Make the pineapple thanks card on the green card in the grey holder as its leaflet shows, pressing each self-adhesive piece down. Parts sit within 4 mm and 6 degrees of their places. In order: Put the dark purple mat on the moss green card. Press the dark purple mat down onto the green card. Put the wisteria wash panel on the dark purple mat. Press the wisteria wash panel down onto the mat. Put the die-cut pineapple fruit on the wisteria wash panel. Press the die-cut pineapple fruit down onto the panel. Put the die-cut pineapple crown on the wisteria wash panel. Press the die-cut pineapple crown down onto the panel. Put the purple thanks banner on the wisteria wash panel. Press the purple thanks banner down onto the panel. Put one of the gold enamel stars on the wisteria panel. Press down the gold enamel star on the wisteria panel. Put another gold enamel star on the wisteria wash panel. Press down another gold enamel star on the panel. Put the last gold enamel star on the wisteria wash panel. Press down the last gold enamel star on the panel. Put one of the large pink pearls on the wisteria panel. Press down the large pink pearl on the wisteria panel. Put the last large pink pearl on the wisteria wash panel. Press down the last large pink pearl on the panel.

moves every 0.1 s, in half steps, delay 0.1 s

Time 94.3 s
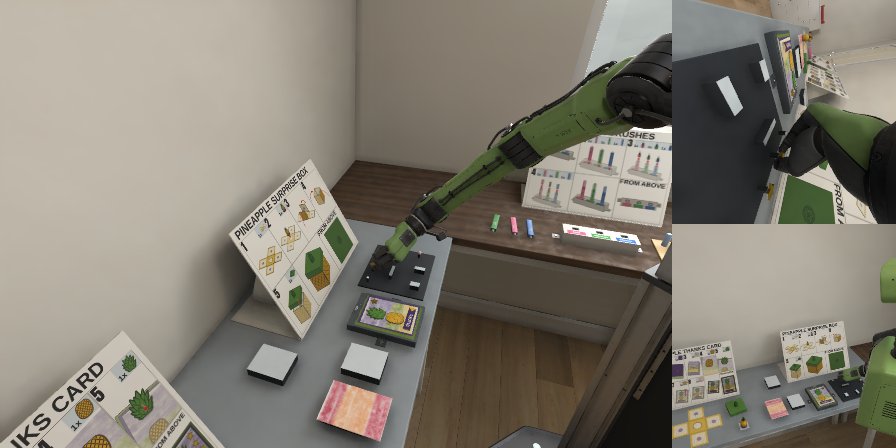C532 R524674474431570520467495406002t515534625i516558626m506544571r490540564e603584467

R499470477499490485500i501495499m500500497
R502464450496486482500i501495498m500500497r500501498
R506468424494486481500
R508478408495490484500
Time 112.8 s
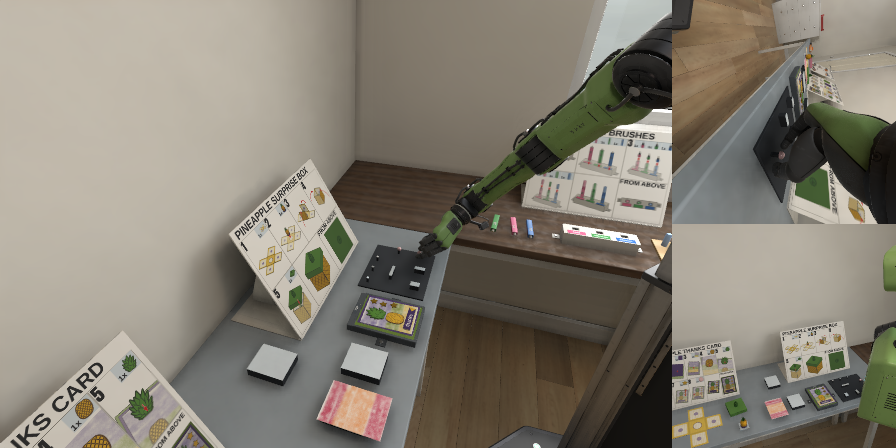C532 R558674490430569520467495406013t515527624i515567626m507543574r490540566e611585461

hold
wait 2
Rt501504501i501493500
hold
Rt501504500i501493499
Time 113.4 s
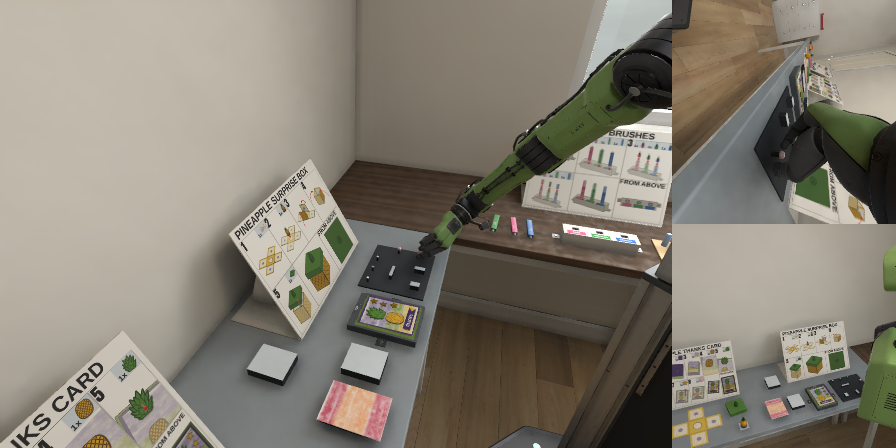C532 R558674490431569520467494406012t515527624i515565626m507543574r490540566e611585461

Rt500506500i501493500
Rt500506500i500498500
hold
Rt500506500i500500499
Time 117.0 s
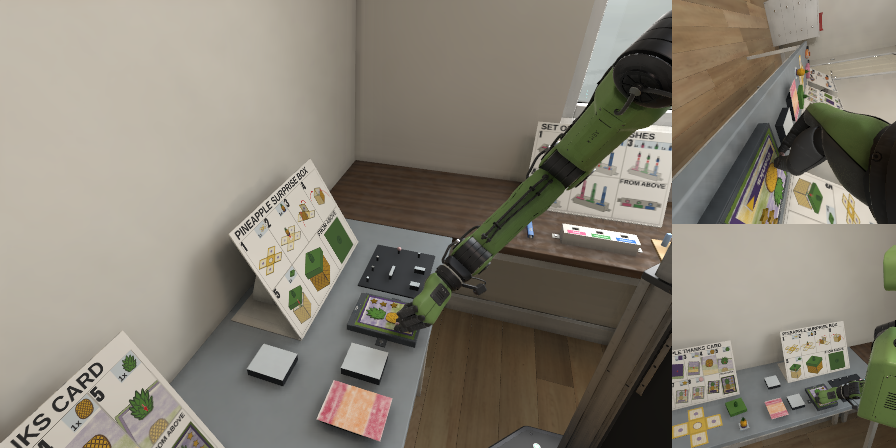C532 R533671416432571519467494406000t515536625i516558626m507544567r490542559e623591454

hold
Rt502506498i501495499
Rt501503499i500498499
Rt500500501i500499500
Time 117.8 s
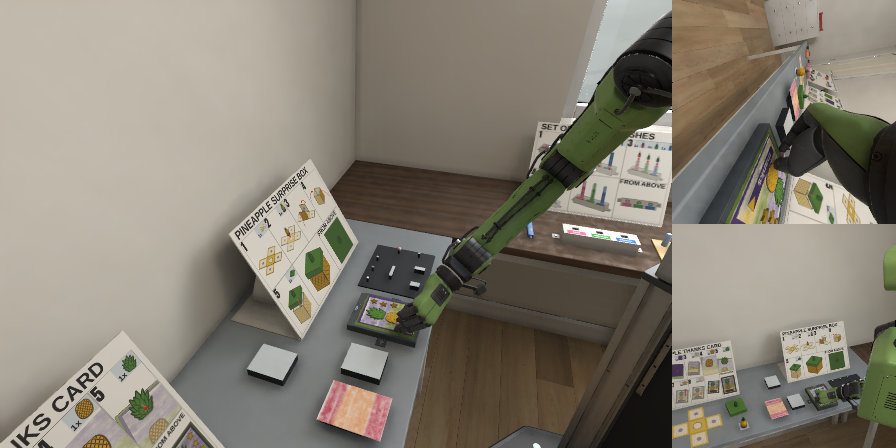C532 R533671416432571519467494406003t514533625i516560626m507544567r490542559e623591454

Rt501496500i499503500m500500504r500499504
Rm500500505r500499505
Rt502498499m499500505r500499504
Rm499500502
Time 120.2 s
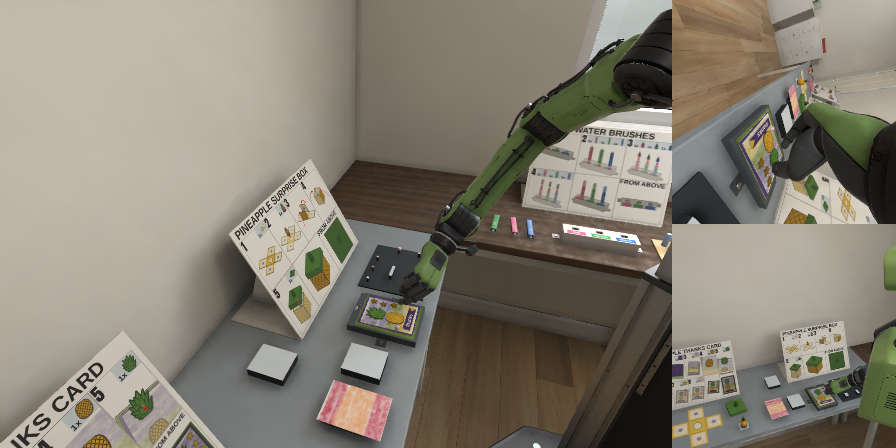C532 R536664432435575510482497402013t515527625i515568626m507544574r490540566e614572471

R507490599493488496500
R509492600492494497500
R509494600493498502500
R509494600494502504500
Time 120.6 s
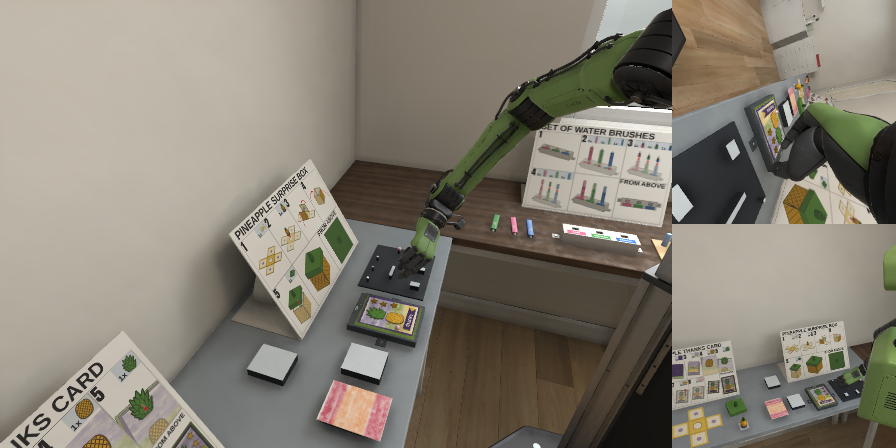C532 R538661455438578498492490401013t515527625i515567626m507544574r490540566e607564475

R510494596496506507500
R512496597497510509500
R513496595499514510500
R511496592502516513500
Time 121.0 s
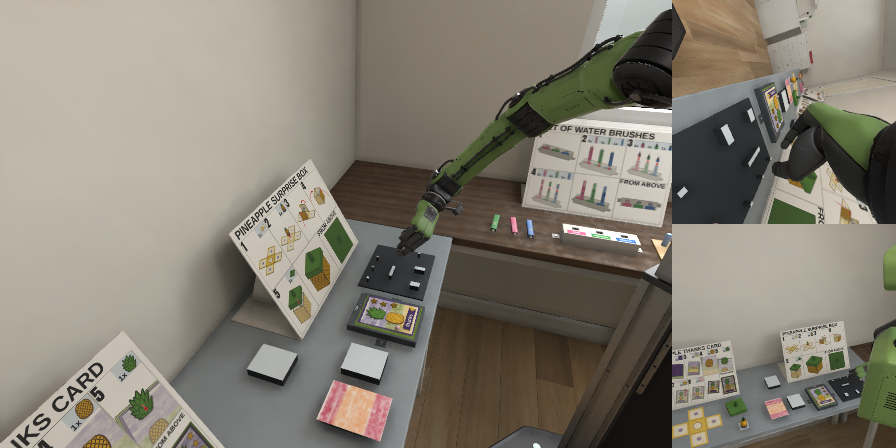C532 R541659475433574498487487402013t515527625i515567626m507544574r490540566e607567473

R510496583504516512500
R509496568504516512500
R507496549504512508500
R506498532503510505500
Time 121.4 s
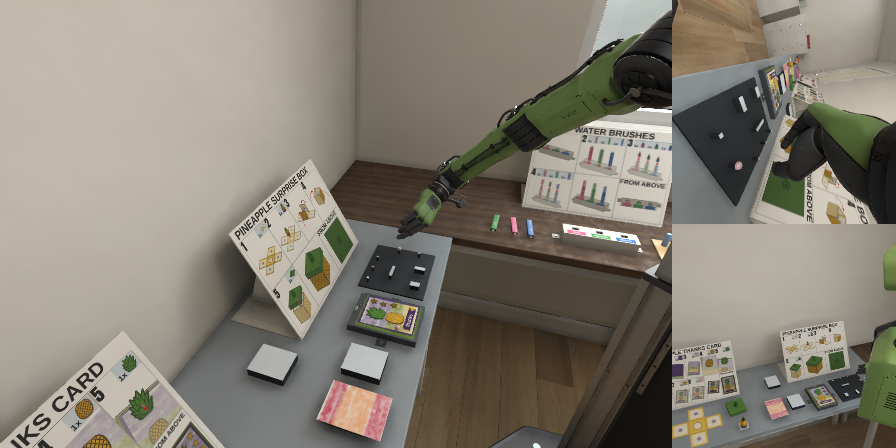C532 R543658491428569508478487403013t515527625i515567626m507544574r490540566e605574469

R504498518
R502502507501502503500
hold
hold
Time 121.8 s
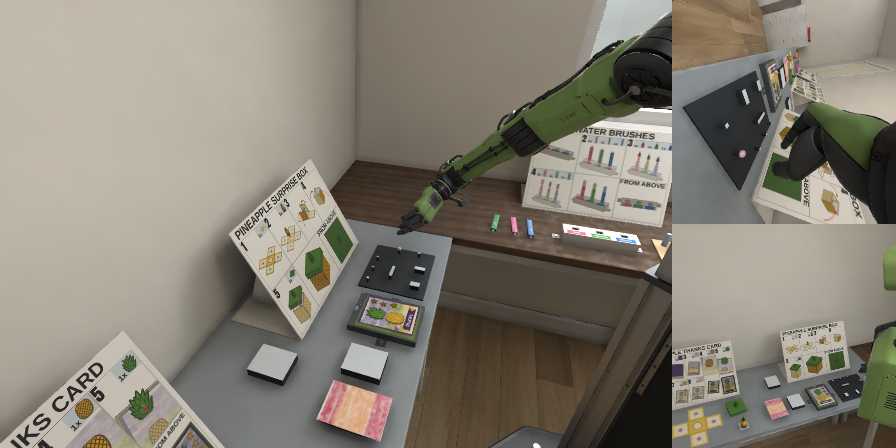C532 R543657495427567511475488404013t515527625i515567626m507544574r490540566e603577467

hold
R500504500e500506500
R500518500e500520500
R500534500e500534500
R499542502e500542500
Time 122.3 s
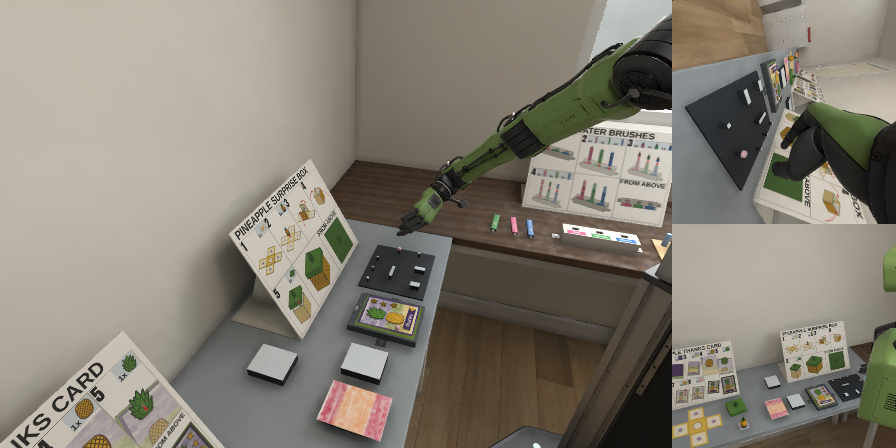C532 R543658495427567511475488404013t515527625i515567626m507544574r490540566e603578467

R499538502e500540500
R499524502e500524500
hold
R501500498
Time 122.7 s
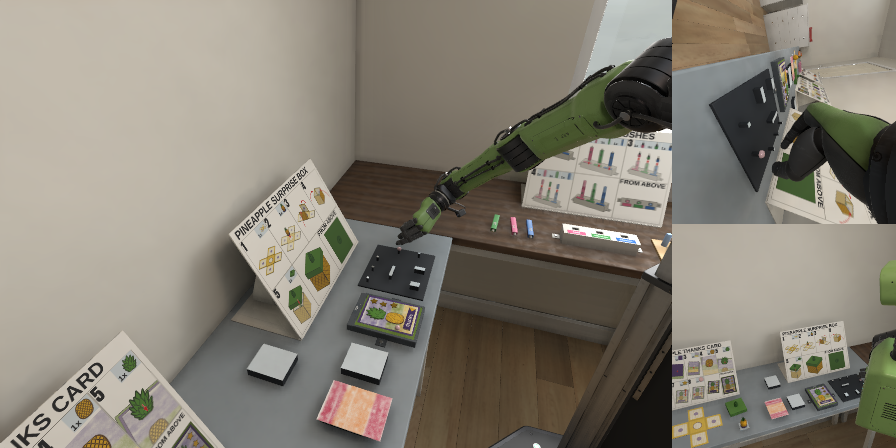C532 R543666495427567511475488404013t515527625i515567626m507544574r490540566e603586467

hold
hold
hold
R500506500502502501500
R503514499503504499500
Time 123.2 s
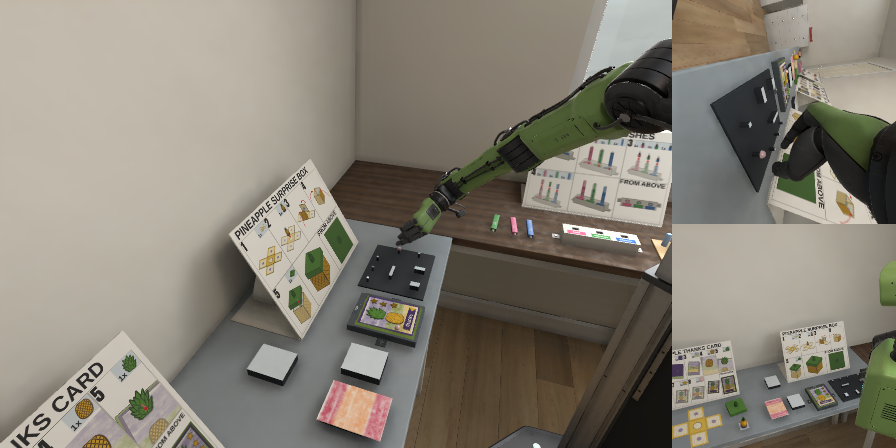C532 R543666495427567511475488404013t515527625i515567626m507544574r490540566e603586467

R503522499504506499500
R503526499507508498500
R503526499507508498500
R501522498506506500500
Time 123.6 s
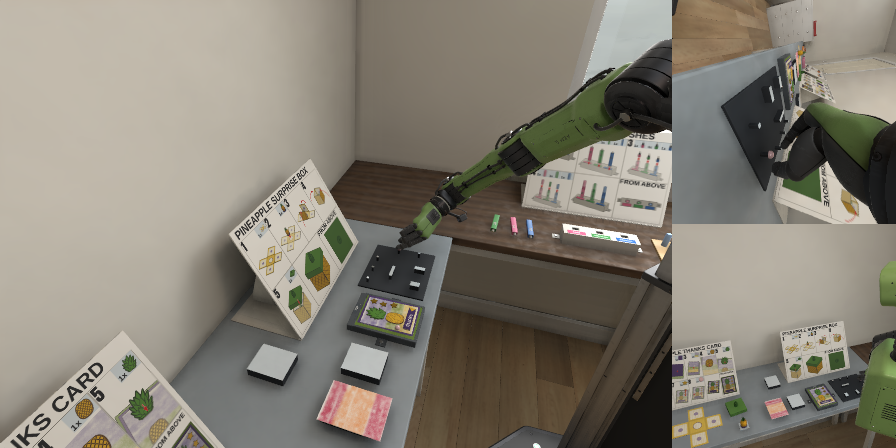C532 R544670495427567515472490405013t515527625i515567626m507544574r490540566e604588466

R500516500504504499500
R500508500504504499500
R500504500
hold
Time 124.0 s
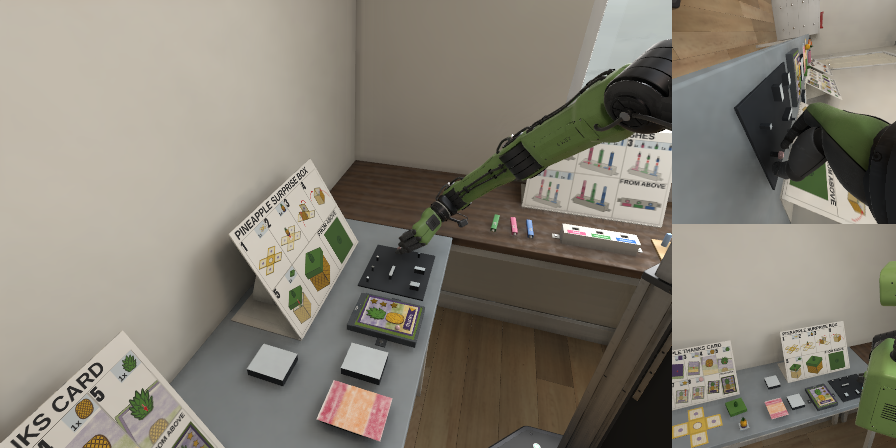C532 R544674495428567521468494406013t515527625i515567626m507544574r490540566e604589464

hold
hold
Rt500505500i501494500
hold
Rt500505500i501493500
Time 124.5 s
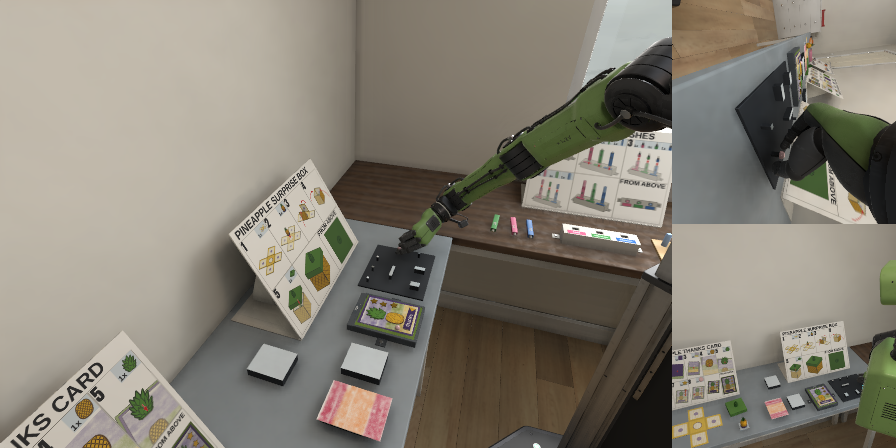C532 R544674495429567521467495406012t515528625i515566626m507544574r490540566e604589464

Rt500505500i500493500
Rt500505500i500494500
Rt500505500i500498500
Rt500505500i500499499
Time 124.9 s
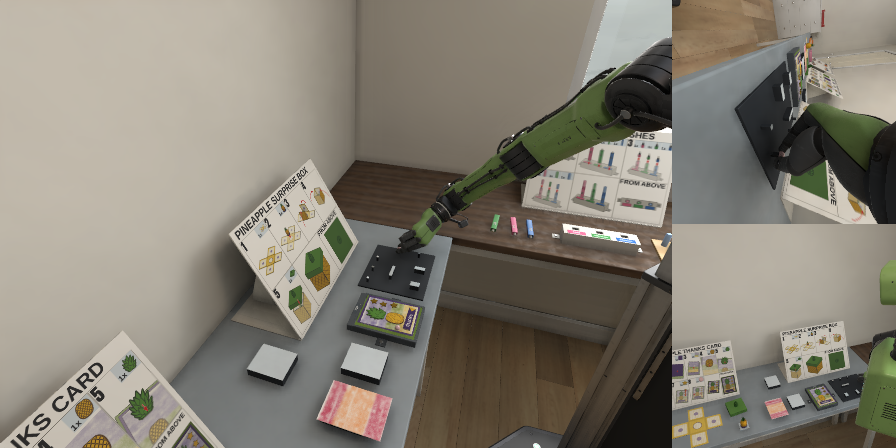C532 R544674495429567521467495406002t515535625i515559627m507544574r490540566e604589464

Rt500504499i501492498
Rt501505498i502489497m500500497r500500497
R500500500
Rm500500497r500500497
Rt500506498i501491497m500500497r500500497
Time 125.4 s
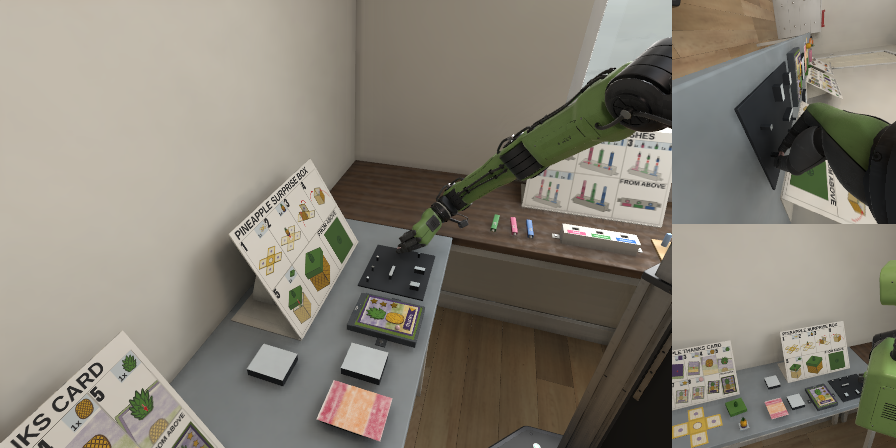C532 R544674495429567521467495406000t515536625i516558626m507544571r490540563e604589464

Rm500500497
hold
Rm500500497r500501498
R501496503
R501482503e500486500
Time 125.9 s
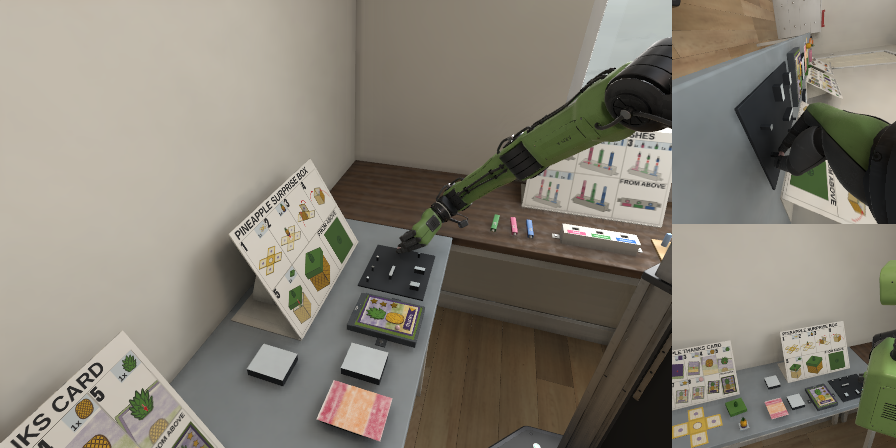C532 R544674495429567521467495406000t515536624i516558626m507544567r490541560e604589464

R500464500e500466500
R499450497e500452500
R499444496e499450502
R501444496e499450502
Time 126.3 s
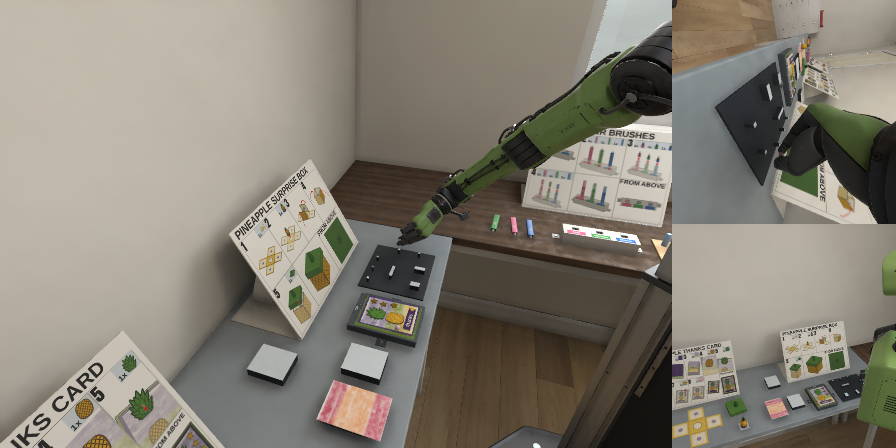C532 R544667495429567521467495406000t515535625i516557626m507544566r490541559e604583464

R501452498e500454500
R501466498e501464498
hold
hold
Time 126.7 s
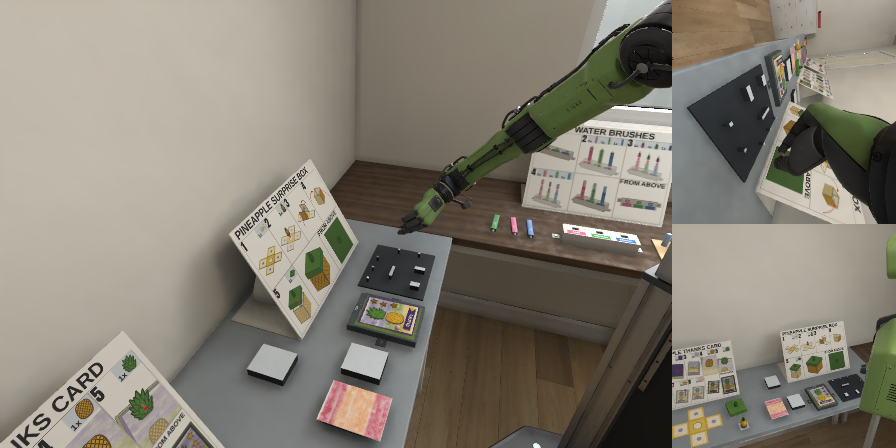C532 R544658495429567521467495406000t515535625i516557626m507544566r490541559e604574464

hold
hold
hold
R499500485498496499500
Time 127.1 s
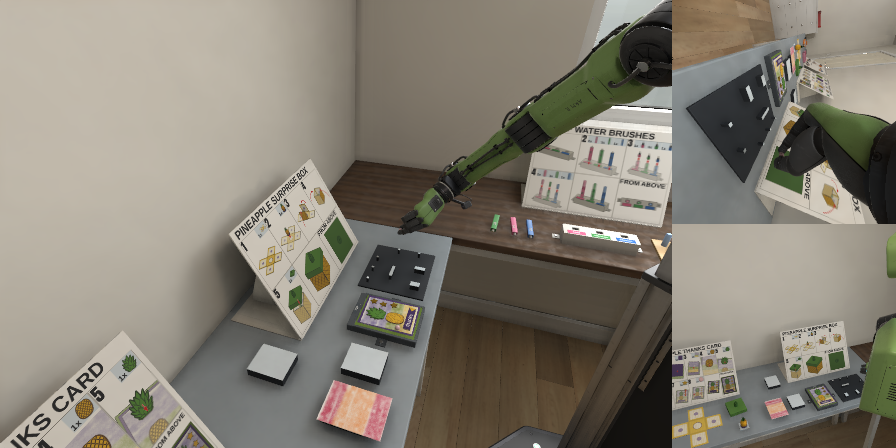C532 R544658495429567521467495406000t515535625i516557626m507544566r490541559e604573464

R496502467495492496500
R495506446494488494500
R492506428492486491500
R490508410492486491500t502507498i501493498
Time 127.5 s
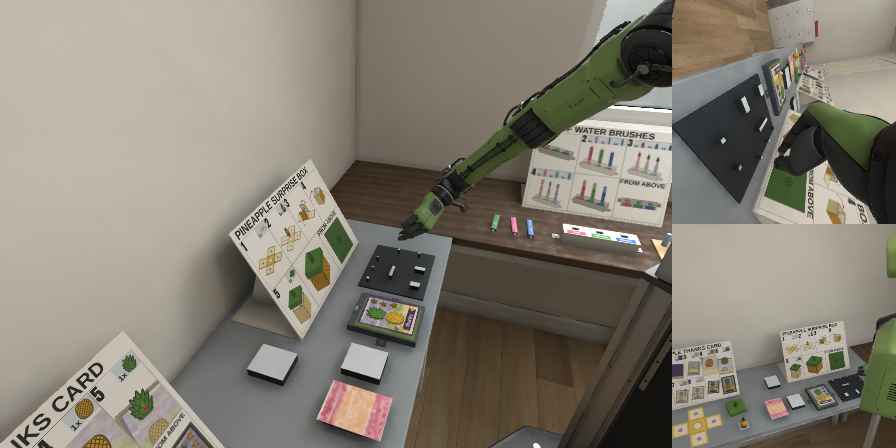C532 R543659487429569514473493404000t515535625i516557626m507544566r490541559e607571466

R491506400494486492500
R493506396496490492500
R493506396496494494500
R493508396497498497500
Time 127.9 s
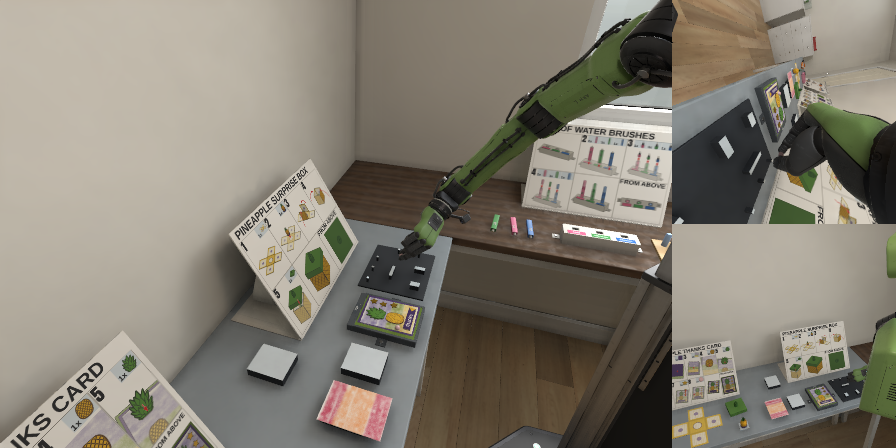C532 R541661466433574507480491402000t516535625i516557626m507544566r490541559e611567469

R493510394
R493512394500506500500
R492514398499510502500
R494516410501514503500
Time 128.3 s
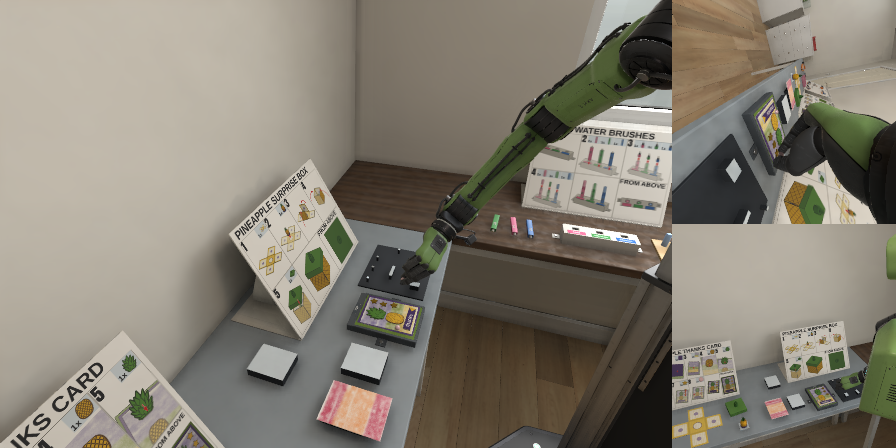C532 R539664444434574508478490403000t516535625i516557626m507544566r490541559e615569468

R495518427503514503500
R498520451506512502500
R500518475506508500500
R501518490504506501500
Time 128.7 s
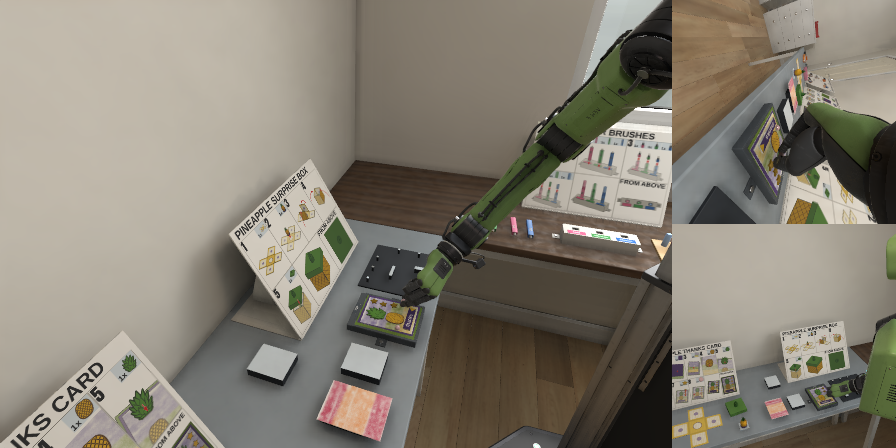C532 R538668431434573516470493405000t516535625i516557626m507544566r490541559e621578461

R501518498501504503500
R500516500501504503500
R500512500
hold
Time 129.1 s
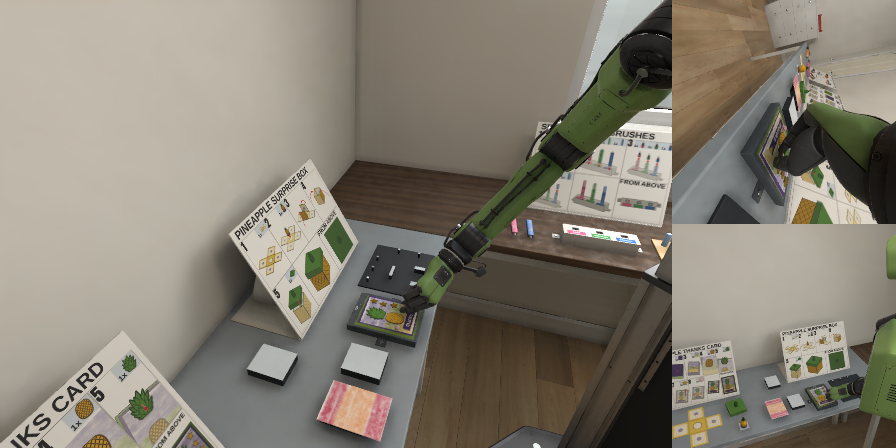C532 R538672431433572518467494406000t516535625i516557626m507544566r490541559e622581457

hold
R502502501
hold
Rt501505499i501494499
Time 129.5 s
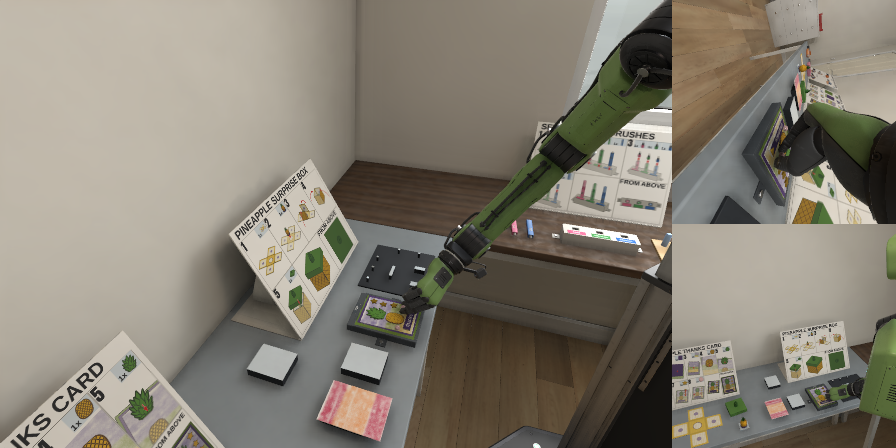C532 R538672430433572519467494406000t514535624i516557626m507544566r490541559e622582457

Rt501502500i500498500
Rt501499500i500501500
Rt501497500i500502499
Rt501496500i500503499
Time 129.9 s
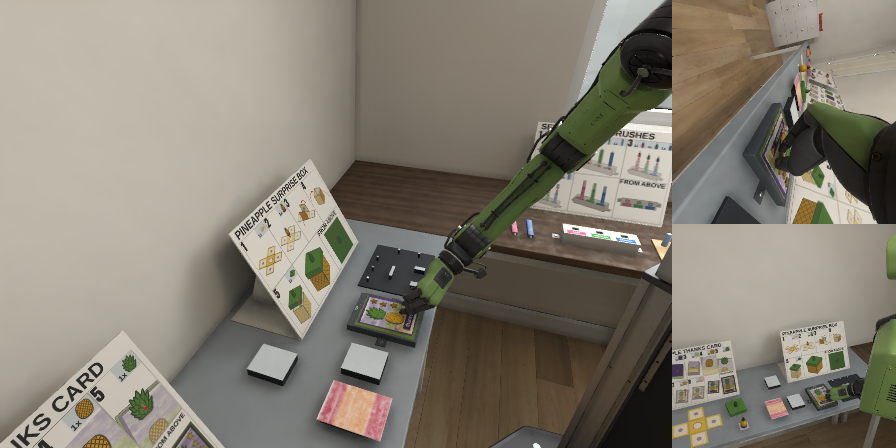C532 R538672430433572519467494406001t514535625i516559627m507544566r490541559e622582456

Rt501495500i499504499
Rt501494500i499506499m500499503r500499503
Rt502494500m500498504r500499505
R500498500t502494500i499505500m500498504r500499505
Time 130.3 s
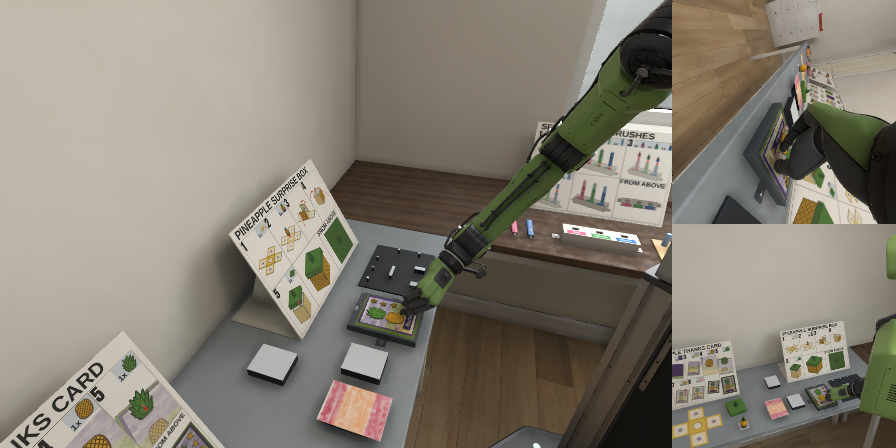C532 R538672431433572519467494406006t513531624i515562625m507543568r490541561e622582456

R498486499508500496500t503495501m500500502r500500504
R498476499516498491500t502498501m500500502
R506478513518498491500t500503500i500500501m499500502
R515492524515498492500i500498501m499500502
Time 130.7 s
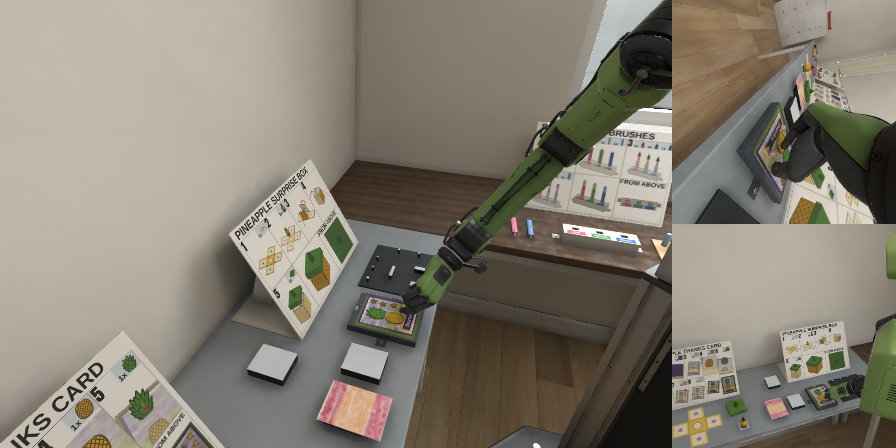C532 R538669431436573523468502405013t516526625i515566625m507542571r490540566e622580459

R514506522509500497500i500497500
R508514509m500501501
R502512501m500501501
Rt500501500m500501501
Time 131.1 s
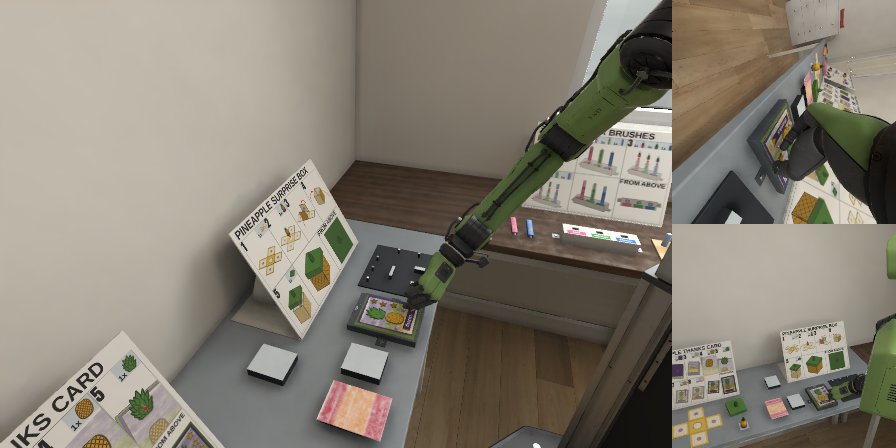C532 R540670435438574527468508405008t515529624i515564625m506542572r490540566e622577461

Rm500501501
Rm500501501
R503502503t500495500i500508501
R503490503498496499500t500487500i500519500
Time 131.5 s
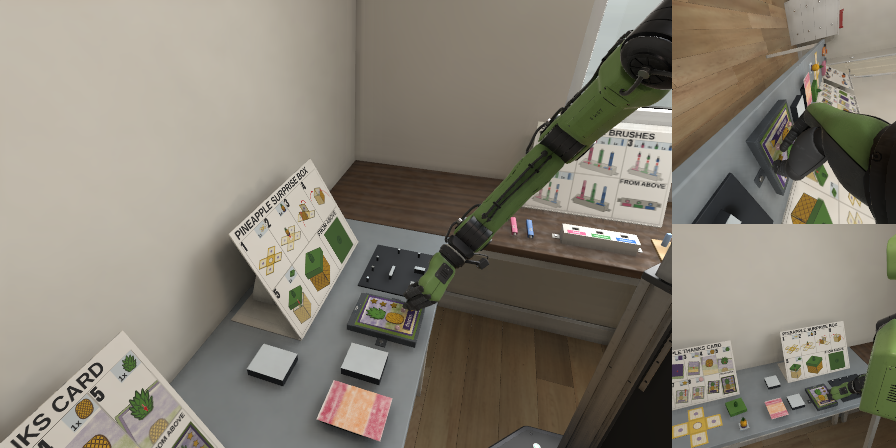C532 R540670434437573527468507405007t515530624i515561625m506543574r490540566e622578461

R504476506496490501500t500485500i500524500
R505456504489484501500
R508446503485478501500i500503500
R510444501483474501500i500496500
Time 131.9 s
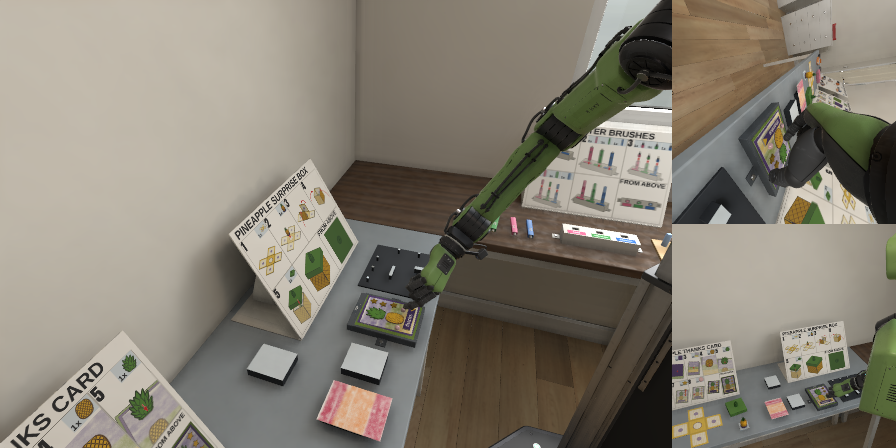C532 R541666435436574520474504403032t515516624i515583625m506544574r490540566e620573465

R515450501483474501500
R517454499481474500500
R520460498480474502500
R520468498482476504500
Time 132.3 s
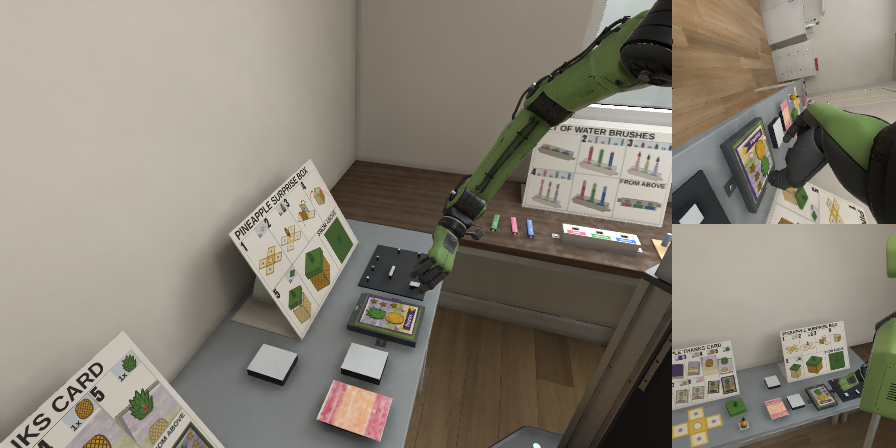C532 R543655434434575498493491401032t515514624i515580625m506544574r490540566e615561473

R517472499484480505500
R513480500486486504500
R509486499491490503500
R504492499
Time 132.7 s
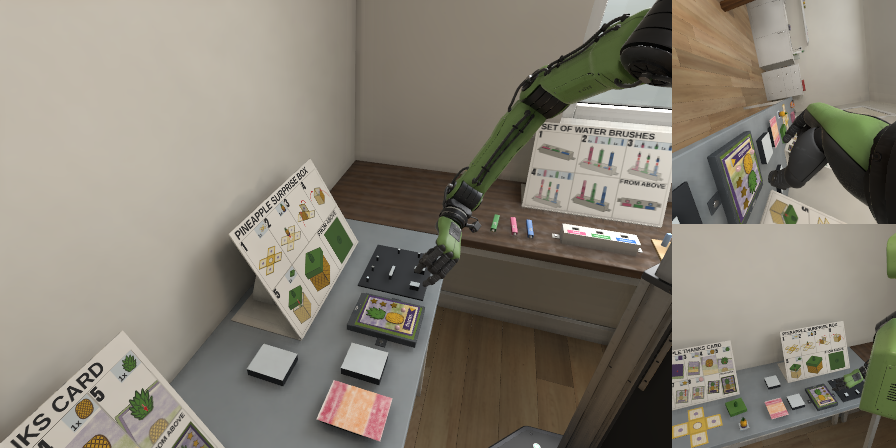C532 R547649433433571479508478403032t515514624i515580625m506544574r490540566e613557475

hold
hold
hold
hold
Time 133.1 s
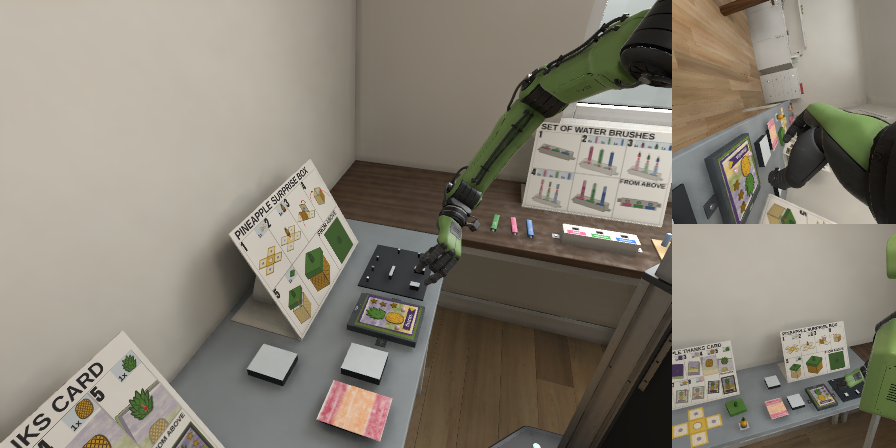C532 R547648433433571477510478403032t515514624i515580625m506544574r490540566e612557475

hold
hold
hold
hold
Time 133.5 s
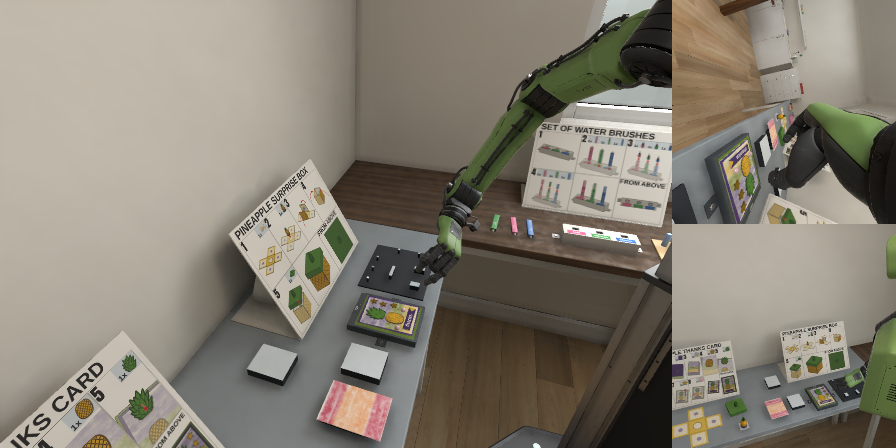C532 R547648433433571477510478403032t515514624i515580625m506544574r490540566e612557475

done
